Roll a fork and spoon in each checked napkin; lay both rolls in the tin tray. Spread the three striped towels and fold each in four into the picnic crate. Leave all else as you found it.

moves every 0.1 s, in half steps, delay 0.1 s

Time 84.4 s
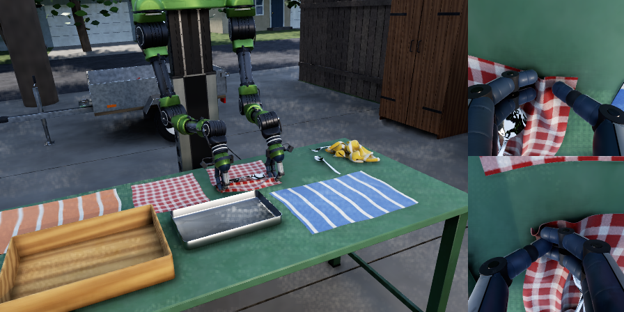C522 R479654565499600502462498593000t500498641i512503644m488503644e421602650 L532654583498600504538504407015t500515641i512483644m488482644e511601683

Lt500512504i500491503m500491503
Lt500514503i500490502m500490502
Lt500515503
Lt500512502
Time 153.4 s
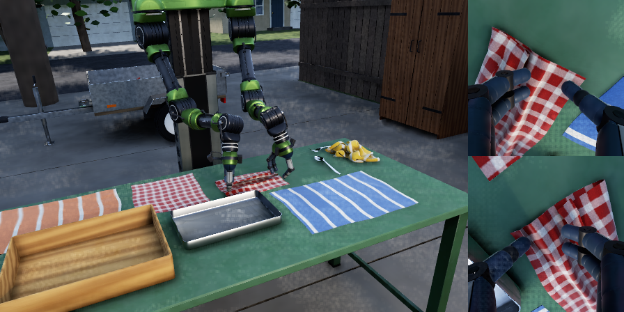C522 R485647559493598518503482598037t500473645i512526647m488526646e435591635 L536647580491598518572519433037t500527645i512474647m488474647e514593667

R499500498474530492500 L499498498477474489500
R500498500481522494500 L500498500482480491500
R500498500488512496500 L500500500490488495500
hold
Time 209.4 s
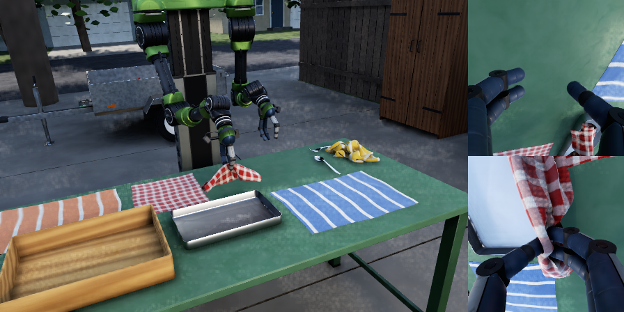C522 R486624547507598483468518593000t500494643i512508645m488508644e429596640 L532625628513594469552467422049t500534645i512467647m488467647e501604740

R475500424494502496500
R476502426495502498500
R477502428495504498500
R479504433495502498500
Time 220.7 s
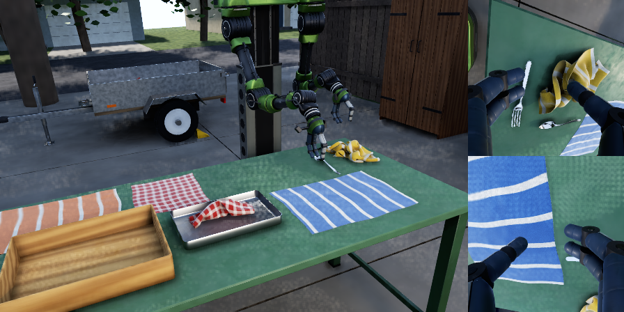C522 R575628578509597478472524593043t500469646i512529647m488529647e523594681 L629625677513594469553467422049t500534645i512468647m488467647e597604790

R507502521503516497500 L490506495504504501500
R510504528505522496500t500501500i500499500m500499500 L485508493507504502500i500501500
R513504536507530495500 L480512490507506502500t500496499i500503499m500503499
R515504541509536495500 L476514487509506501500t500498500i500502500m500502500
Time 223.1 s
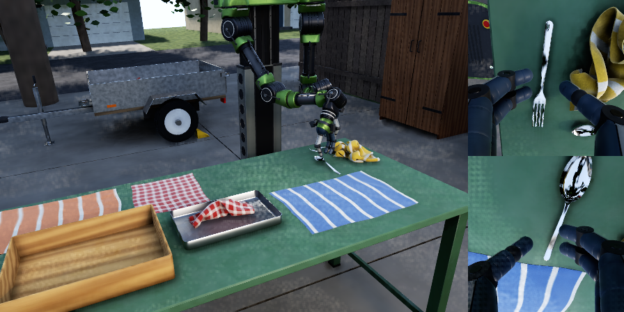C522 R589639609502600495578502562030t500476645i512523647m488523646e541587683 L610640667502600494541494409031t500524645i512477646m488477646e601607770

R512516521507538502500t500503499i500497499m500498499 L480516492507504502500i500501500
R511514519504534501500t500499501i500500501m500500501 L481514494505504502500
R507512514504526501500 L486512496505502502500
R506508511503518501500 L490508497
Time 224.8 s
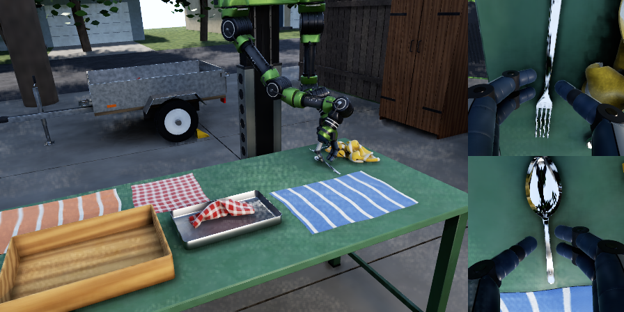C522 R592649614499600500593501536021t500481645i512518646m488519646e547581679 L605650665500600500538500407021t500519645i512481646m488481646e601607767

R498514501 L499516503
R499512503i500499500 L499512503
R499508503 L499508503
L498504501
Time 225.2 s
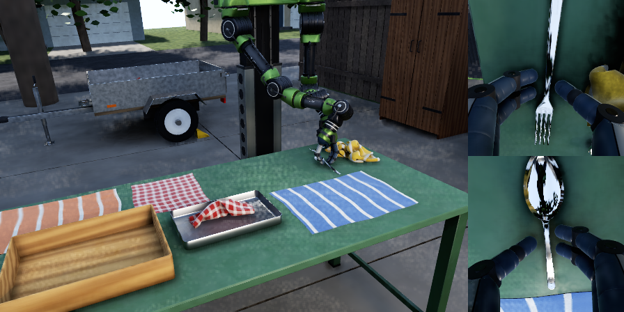C522 R592652614499600500593501536021t500481645i512519647m488518646e547581679 L605653665500600500537500407021t500520645i512482646m488482646e602607767

hold
hold
hold
R498498501t500504500i500495500m500496500 Lt500495500i500504500m500504500
hold
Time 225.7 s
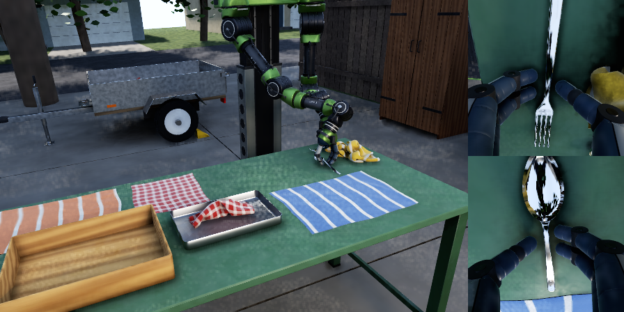C522 R592653614499600500593501536020t500481645i512518647m488518646e547580679 L605654665500600500537500407021t500520645i512482646m488482646e602607767

Rt500505500m500496500 Li500504500m500504500
Rt500503499i500498499 Li500501500m500501500
Rt500501500i500499500m500498500 Lt500495498i500504499m500503499
Rt500502499i500498499 Lt500499500i500501500m500501500
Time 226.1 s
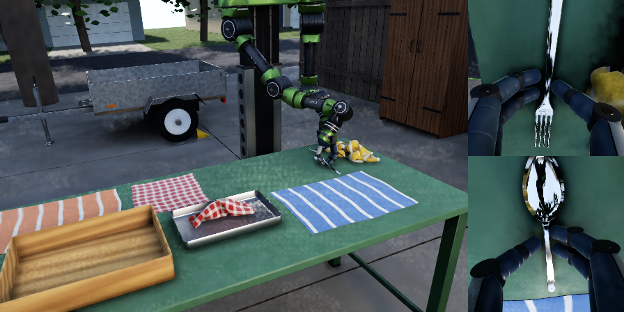C522 R592653614499600500593501536011t500486645i512513646m488514646e547580679 L605654665500600500537500407012t500515645i512486646m488485646e602607767

Rt500502500i500498500m500497500 Lt500496499i500503499m500503499
Rt500504500i500496500m500496500 Lt500498501i500503501m500503501
Rt500503501m500496500 Lt500497501m500503501
Rt500503500i500496500m500495500 Lt500502501i500501501m500503501
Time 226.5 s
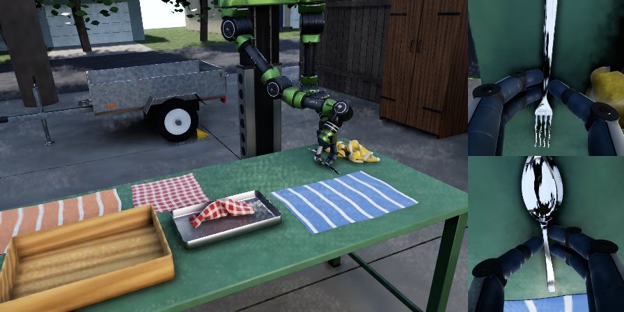C522 R592653614499600500593501536005t500488645i512510646m488511647e547580679 L605654665500600500537500407006t500512645i512488646m488488646e602607767

Rt500499500i500496500m500501500 Li500499500m500505500
Rt500501500i500499500m500499500 Lm500506500
Rt500505498i500498499m500497498 Lm500503500
Rt500508497i500497498m500495498 Lt500495499i500504499m500502499
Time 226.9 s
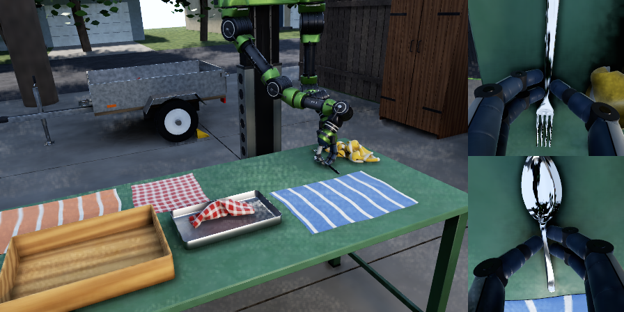C522 R592653614499600500593501536005t500488646i512509647m488510647e547580679 L605654665500600500537500407007t500514646i512488647m488492647e602607767

Lt500492497i500507498m500503498
Rt500506498i500496498 Li500506498
Rt500505498m500495498 Lm500505498
hold
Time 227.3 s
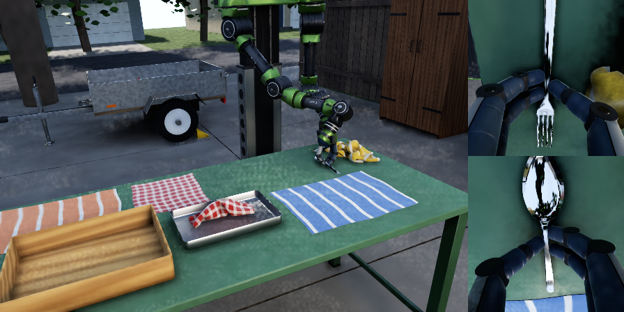C522 R592653614499600500593501536002t500490645i512509646m488510646e547580679 L605654665500600500537500407003t500511645i512490646m488492647e602607767

Li500505498
hold
hold
R499496503 L499498503
R499494503 L499496503
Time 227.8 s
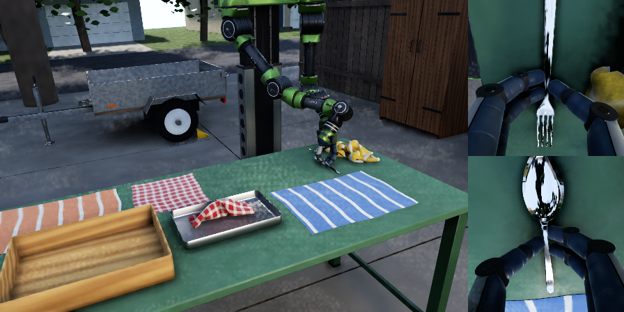C522 R592653614499600500593501536002t500490645i512509646m488510646e547580679 L605654665500600500537500407003t500511645i512490646m488492647e601607767

R499490503 L499492503
R498488501 L498488501
R498486501 L500486500
R498486501 L500484500
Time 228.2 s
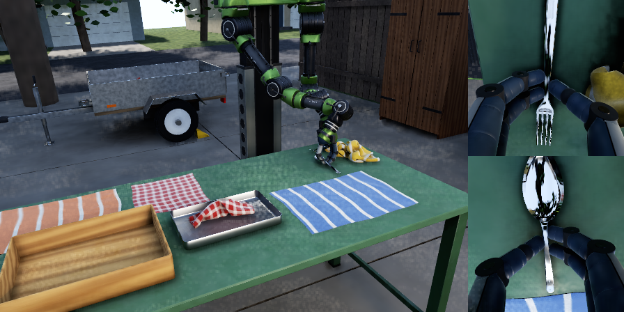C522 R593652614499600500593501536002t500490645i512509646m488510646e547581679 L605653665500600500537500407003t500511645i512490646m488492647e602607767

R499482503 L500482500
R497480503 L498480501
R497478503 L499478503
R498480501 L499480503
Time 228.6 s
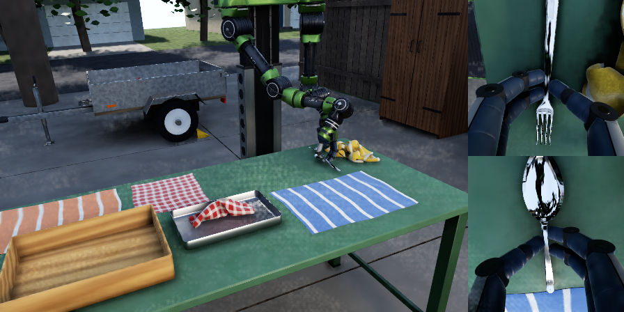C522 R592649614499600500593501536002t500490645i512509646m488510646e547581679 L605650665500600500537500407003t500511645i512490646m488492647e601607767

R498484501 L498484501
hold
L498496501
hold
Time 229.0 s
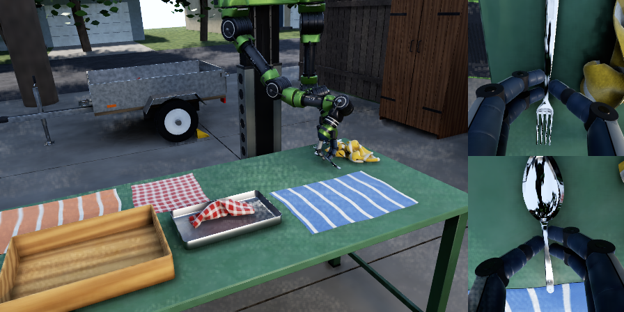C522 R592647614499600500593501536002t500490645i512509646m488510646e546581679 L605648665500600500537500407003t500511645i512490646m488492647e601607766

hold
L499496503
R497496503500496500500 L501494504500498500500
R496492506500492500500 L504490505
R494488506500488500500 L506488506
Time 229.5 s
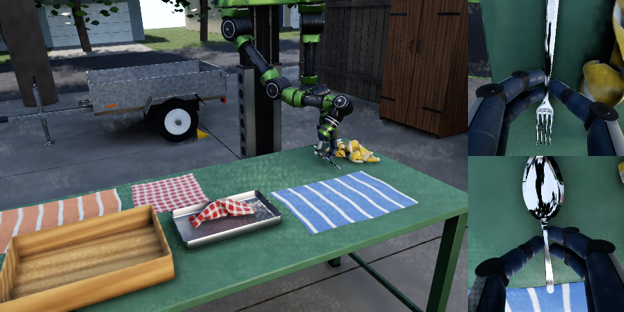C522 R592646614499600500593501537002t500490645i512509646m488510646e546582679 L605647665500600500538500407003t500511645i512490646m488492647e601607766

R494482506499484498500 L507482508500498500500
R492478507500480500500 L510478509
R489474510500474500500 L512472511500496500500
R486472514500470500500 L515470512500496500500
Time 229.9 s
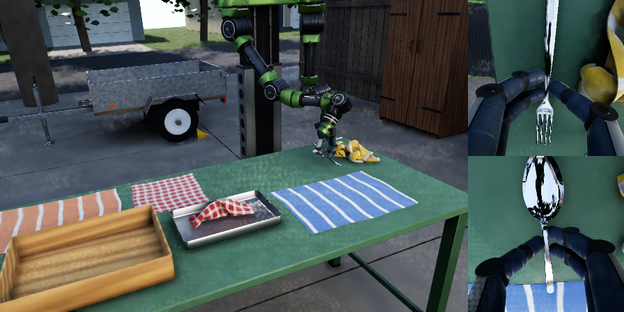C522 R591644615500600500589500546002t500490645i512509646m488510646e544584682 L606645666500600500539500408003t500511645i512490646m488492647e601607767

R484472516500468500500 L517466513500494500500
R485470518500466500500 L519468512
R485474518500464500500 L519470512500494500500
R486478520500464500500 L519474512
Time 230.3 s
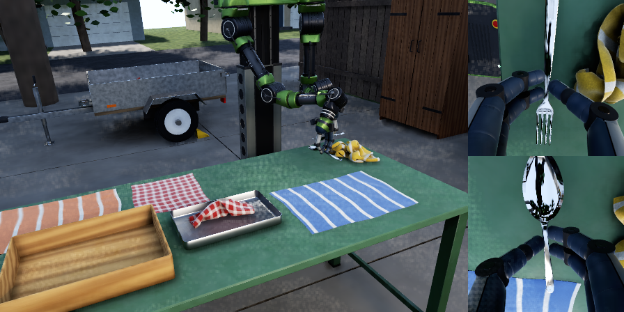C522 R589639617500600500579500561002t500490645i512509646m488510646e540589686 L609639668500600500541500409003t500511645i512490646m488492647e601607767

R486484520500464500500 L519478510500494500500
R486488522500464500500 L519482510
R485492522500464500500 L519486510500496500500
R485494522500464500500 L519488510499496498500t500495499m500506497
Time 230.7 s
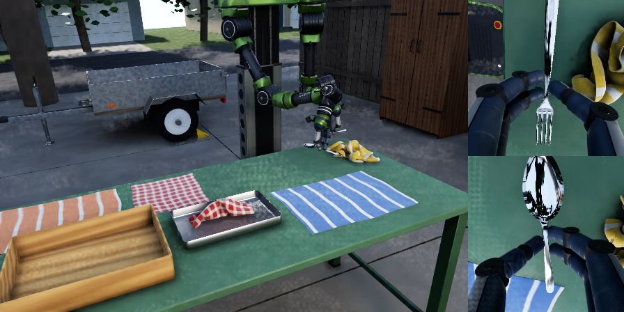C522 R587637620500600500564500576002t500490645i512509646m488510646e536593691 L613636669500600500544500410003t500511645i512490646m488492647e601607767

R483496525500464500500i500495498 L519490510499494498500
R485496524500464500500 L516492509
R486496526500464500500 L516492509500494500500
R484498527500464500500 L518492509
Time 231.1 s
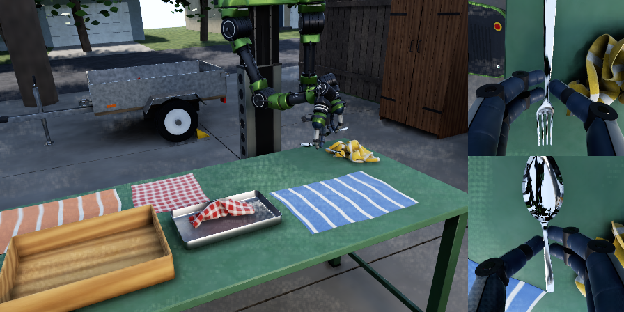C522 R585636624500600500547500588002t500490645i512509646m488510646e531597695 L616635671500600500546500411003t500512646i512490646m488493646e601607768

R484498527500464500500 L518492509500494500500
R485498529499464498500 L518492509
R485498529499464498500 L516494509500494500500
R483498531500464500500 L516494509
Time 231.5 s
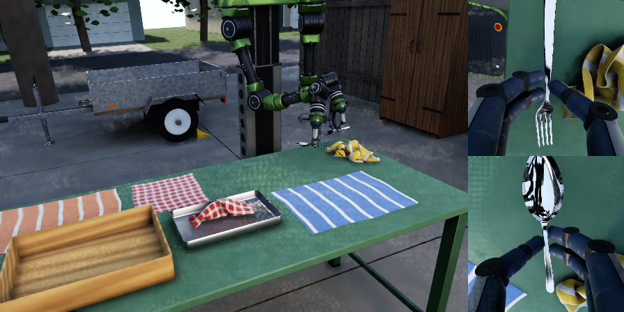C522 R583636628500600500528500596002t500490645i512509646m488510646e526600700 L619634672500600500549500413003t500512646i512491646m488493646e601607768

R483498531500464500500 L516494509500496500500
R483498531500464500500 L517494507500496500500
R482498534500464500500 L517494507500494500500t500494497i500503499m500504498
R482498534500464500500 L517494507
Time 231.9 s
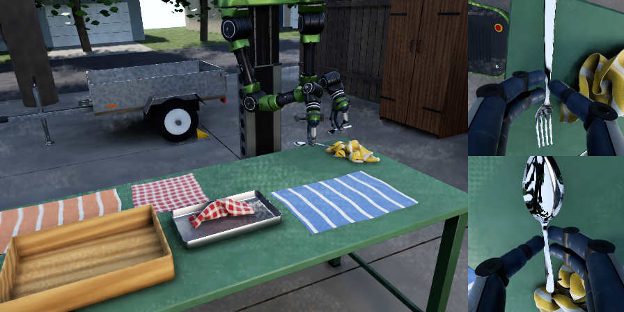C522 R580636633500600500508500600002t500490645i512509646m488510646e520603705 L622633673500600500551500414003t500512646i512491646m488493646e601607768

R483498536500464500500 L515496507499496498500
R483498536500464500500 L515496507499496498500
R485498535500464500500 L515496507i500503499m500503499
R484498533500466500500 L515496505500496500500
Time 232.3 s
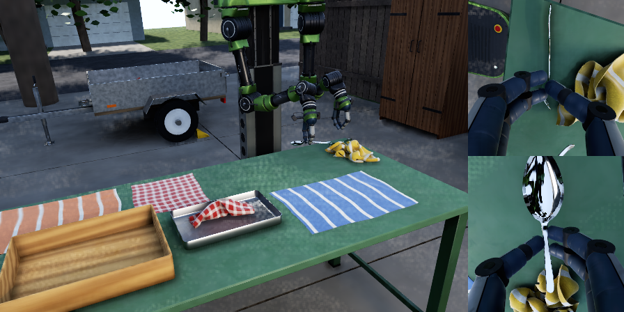C522 R577636639500600500487500599002t500490645i512509646m488510646e514605711 L625632674500600500553500415000t500507643i512493645m488496645e601607769

R485498531500468500500 L513498506500496500500t500501502i500500501m500499502
R487498528499472498500 L512498504500496500500t500500503i500502502m500500502
R488500526502478499500 L510498503500496500500t500499502
R490500520502482499500 L508498504t500499500i500501500m500501500
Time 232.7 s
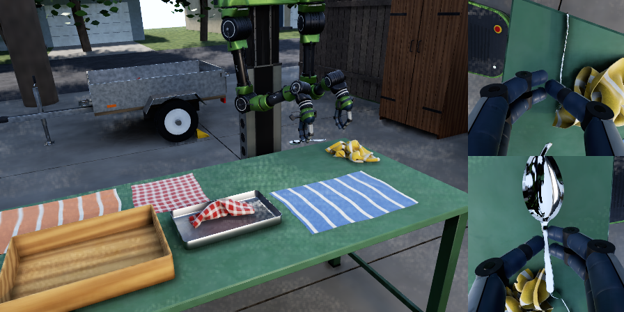C522 R575636644500600499469501595002t500490645i512509646m488510646e509606715 L627632675500600500555500417000t500507646i512494647m488495647e601607768

R493500515500488500500 Lt500495497i500504498m500505498
Lt500494497i500504498
Li500504498m500505498
Lt500498499i500502499m500502499
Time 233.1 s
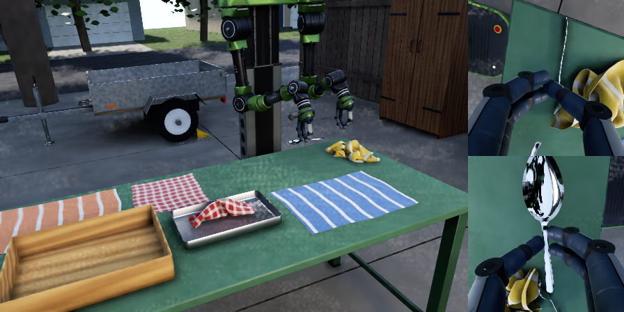C522 R574636646500600500463500593002t500490645i512509646m488510646e507606717 L628632675500600500556500417000t500505644i512496646m488497646e601607768

Rt500504499i500494498m500496499 L498500501t500498500
L499506496t500501500i500499500m500500499
L499512492500498500500t500503500i500497500m500496500
L499522485t500508501i500491501m500491501
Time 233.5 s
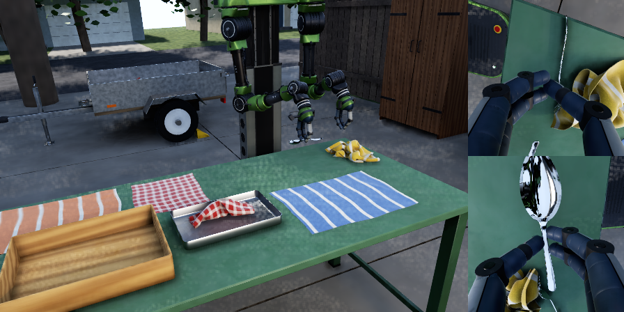C522 R574636646500600500463500593003t500489645i512508646m488510647e506606717 L628633674500600500556500417000t500506645i512495646m488496646e601607768

L500528483500496500500t500505501i500495501m500494501
L500532481500496500500t500508501i500491501m500491501
L502532482t500504500i500496500m500496500
L500532483t500505500i500495500m500495500
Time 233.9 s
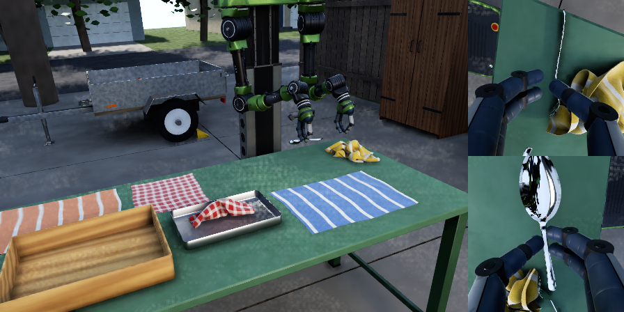C522 R574636646500600500463500593003t500489646i512508646m488510647e506606717 L628637671500600500558500418009t500514646i512488647m488487647e601607767

L502532487
L500530487i500497500
L500528489t500501500
L500528489
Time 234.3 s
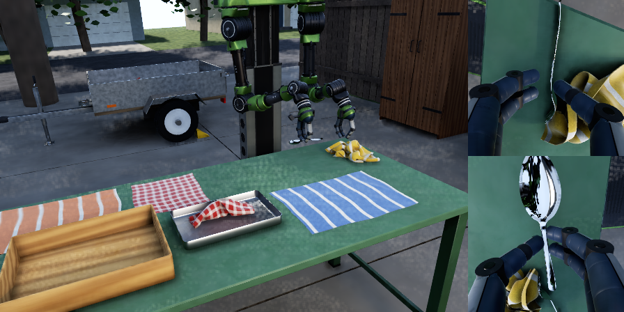C522 R574636646500600500463500593003t500489646i512508646m488510647e506606717 L628643669500600500558500419016t500517646i512484647m488484647e601607765

L501526491
L502522493
L501516497
L500510500
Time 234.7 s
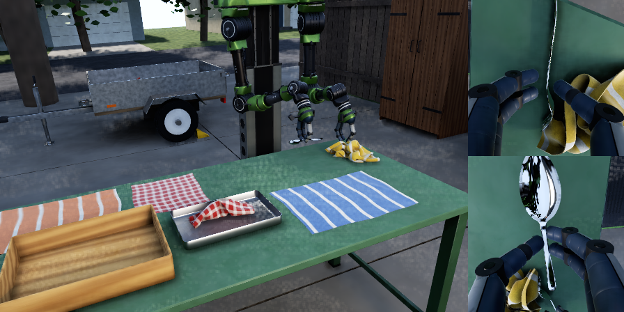C522 R574636646500600500463500593003t500489646i512508646m488510647e506606717 L629647667500600500558500418017t500517646i512483647m488484647e602607765

hold
hold
hold
R499506498 L498502501
R501512496 L498506501
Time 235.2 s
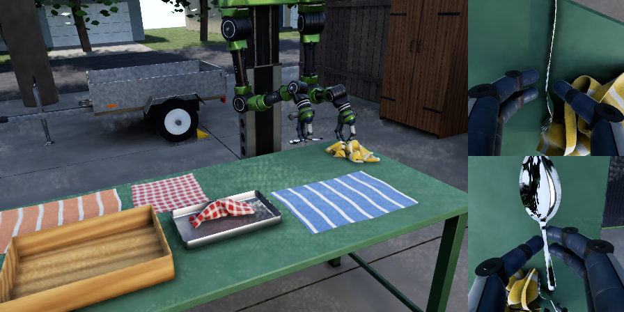C522 R574636646500600500463500593003t500489646i512508646m488510647e506606717 L629648667500600500558500418017t500517646i512483647m488484647e602607765

R504520492 L498510501
R503524490 L498512501i500501500
R503526490 L499514503
R503528490 L499514503
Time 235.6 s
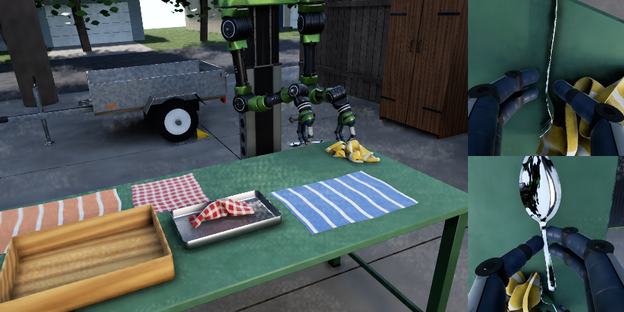C522 R575639644500600500463500593003t500489646i512508646m488510647e507606717 L629650667500600500558500419017t500517646i512483647m488484647e602607765

R505526490500498500500 L499512503
R505526490 L500512500
R503524490 L500512500
R504522492 L498510501
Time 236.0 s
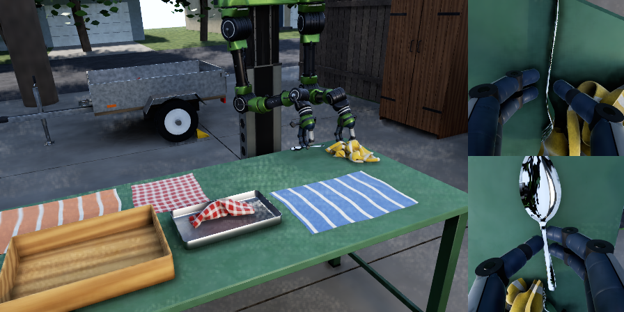C522 R576644642500600500462500593003t500489646i512508646m488510647e507606716 L629652667500600500558500419016t500517646i512484647m488484647e602607765

R502514495 L498506501
hold
hold
hold
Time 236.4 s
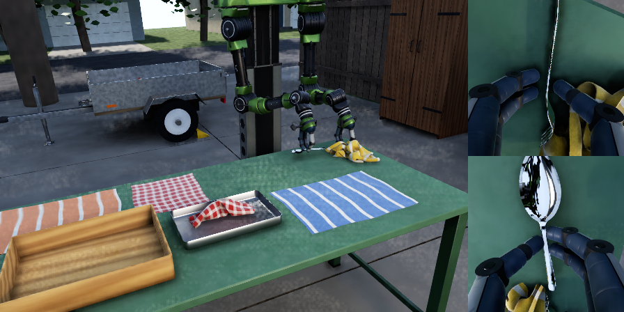C522 R576647641500600500462500593003t500489646i512508646m488510647e507606716 L629654667500600500558500419016t500517646i512484647m488484647e601607765

Lt500496500i500504500m500504500
Lt500496499i500503499m500503499
Lt500496500i500503500m500504500
Lt500497499i500503499m500503499
Lt500497500i500503500m500503500
Lt500495500i500505500m500505500
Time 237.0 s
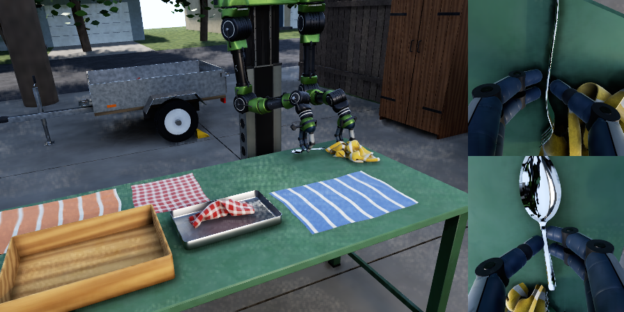C522 R576647641500600500462500593003t500489646i512508646m488510647e507606716 L629654667500600500558500419008t500513645i512487646m488488647e601607765

hold
Lt500495500i500504500m500505500
Lt500501500i500501500m500505500
Lt500498499i500502499m500502499
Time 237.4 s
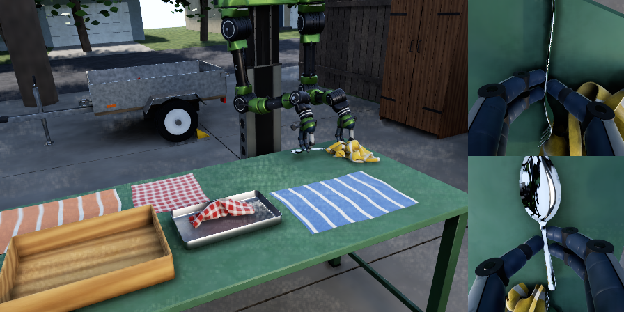C522 R576647641500600500462500593003t500489646i512508646m488510647e507606716 L629653667500600500558500419000t500509646i512491647m488492647e601607765

Lt500494497i500504498m500504498
Lt500491496i500505497m500504497
Li500505498
Lm500505498
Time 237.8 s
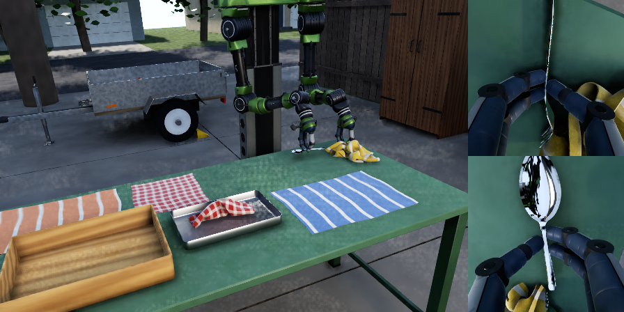C522 R576647641500600500462500593003t500489646i512508646m488510647e507606716 L629654667500600500558500419000t500508645i512492646m488493646e601607765

hold
L499498503
L499494503i500506498
L499492503
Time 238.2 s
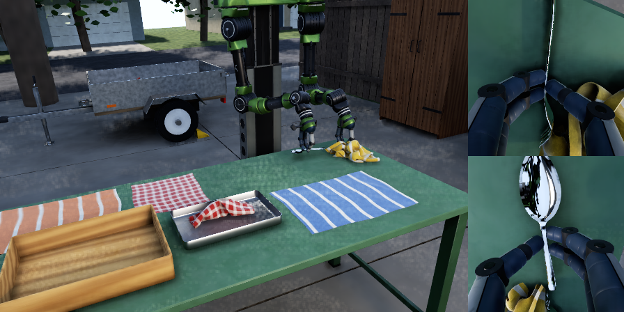C522 R576647641500600500462500593003t500489646i512508646m488510647e507606716 L629654667500600500558500419000t500508645i512492646m488492646e602607765

L499488503
L498486505
L498484505500502500500
L496482508
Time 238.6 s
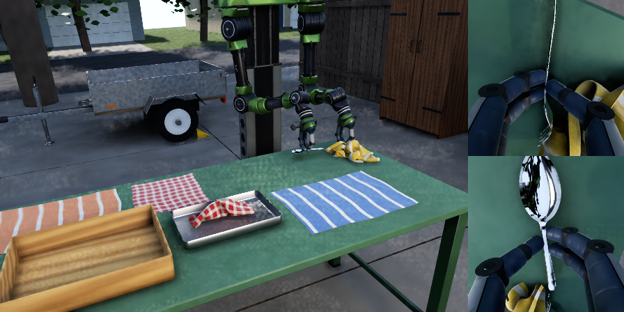C522 R576647641500600500462500593003t500489646i512508646m488510647e507606716 L628652667500600500558500419000t500508645i512492646m488492647e601607765

L495480510500504500500
L494478513500504500500
L492480513500506500500
L494482513
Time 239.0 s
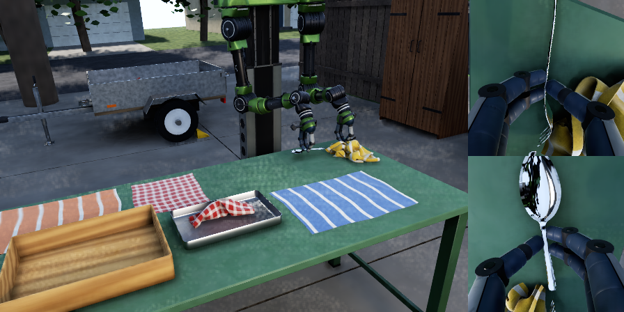C522 R576647641500600500462500593003t500489646i512508646m488510647e507606716 L628649669500600500556500417000t500508645i512492646m488492647e601607767

hold
L498494505
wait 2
B500499500
Rt500506497i500496498 B500494500
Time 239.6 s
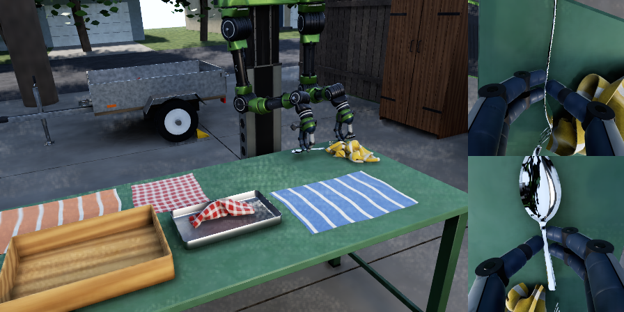C522 R576647641500600500462500593003t500489646i512508646m488510647e507606716 L627647670500600500555500416000t500508645i512492646m488492647e601607768

B500487500
B501480500
B501474499
B501467499
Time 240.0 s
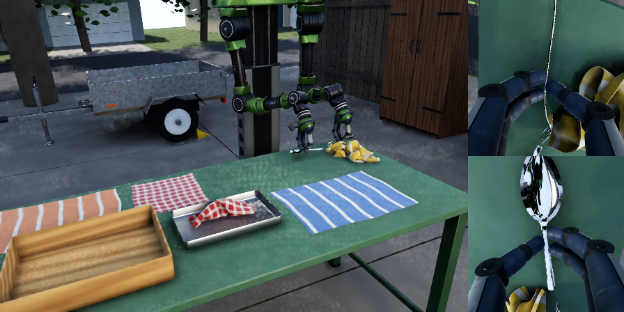C522 R573646640500600500462500593002t500490645i512508646m488510647e503606714 L624647668500600500555500416000t500508645i512492646m488492647e597607766

B501461499
Rt500504499m500495498 Lt500494498i500505498m500506497 B502456499
B502450499
B502445499
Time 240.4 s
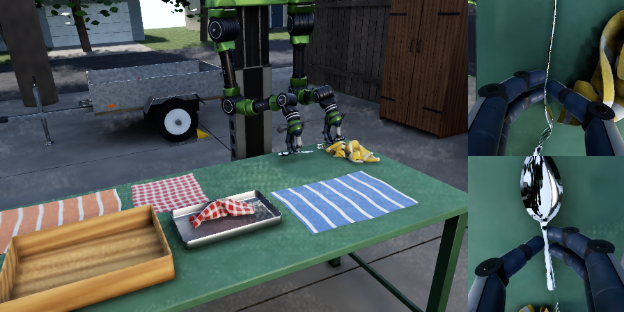C522 R558647633500600500462500593002t500490645i512508646m488510647e489606708 L609647661500600500555500416000t500508645i512492646m488492647e583607759

B502440499
B502437498
L496498501 B502433498
B503430498
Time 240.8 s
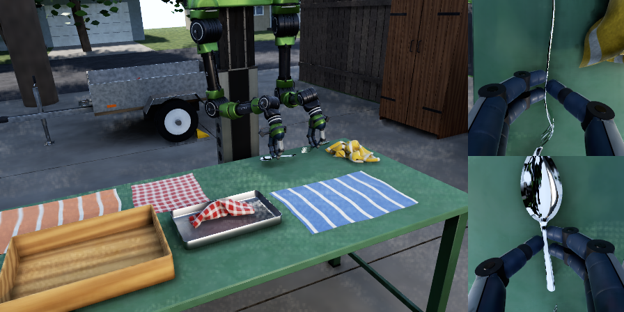C522 R535647623500600500463500593003t500489645i512508646m488510647e467606698 L586647651500600500554500416000t500508645i512492646m488493646e561607749

B503427498
B503425498
B502423498
B503423499
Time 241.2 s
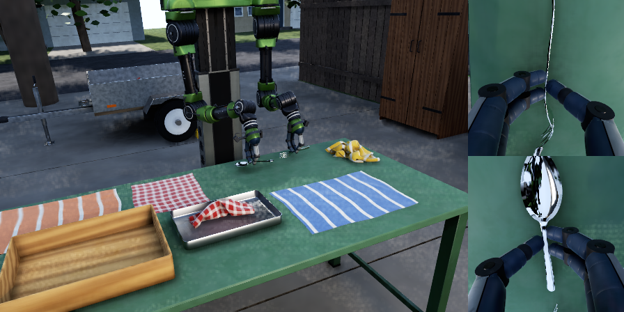C522 R507647610500600500463500593003t500489645i512508646m488510647e439606686 L558647638500600500554500416000t500508645i512492646m488493646e533607737

B503423499
B503424498
B502425498
B502427498
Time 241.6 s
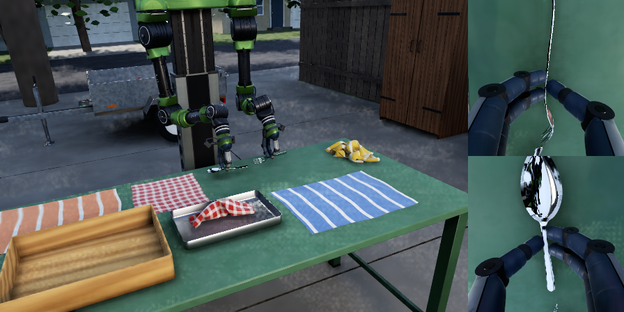C522 R477647597500600500464500593003t500489645i512508646m488510647e410606673 L528647625500600500553500416000t500508645i512492646m488493646e504607723

B502429498
B503432498
B503436499
B502440499
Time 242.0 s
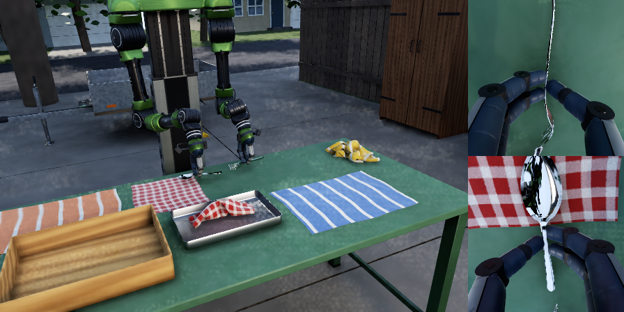C522 R449646585500600500464500593003t500489645i512508646m488510647e382606662 L500647613500600500553500415000t500508645i512492646m488493646e477607711

B502445499
B502449499
B502455499
B501461499
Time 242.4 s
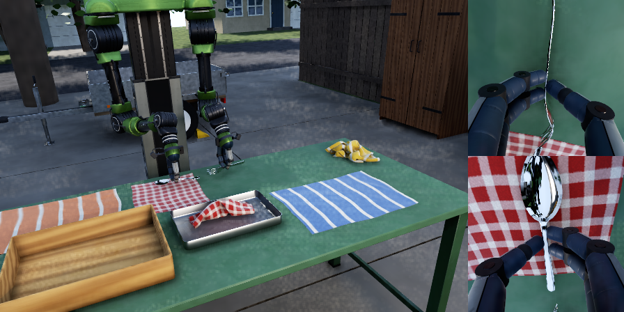C522 R427647576500600500464500593003t500489645i512508646m488510647e360606652 L479647603500600500553500415000t500508645i512492646m488493646e455607702

B501467499
B501473499
B501479499
B500486500
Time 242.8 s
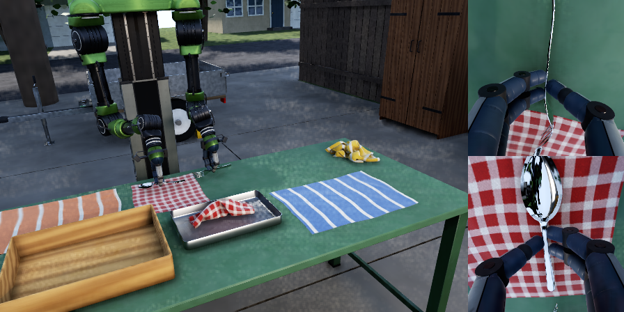C522 R413647570500600500465500594003t500489645i512508646m488510647e347606647 L465647597500600500553500415000t500508645i512492646m488493646e442607696

hold
hold
hold
hold
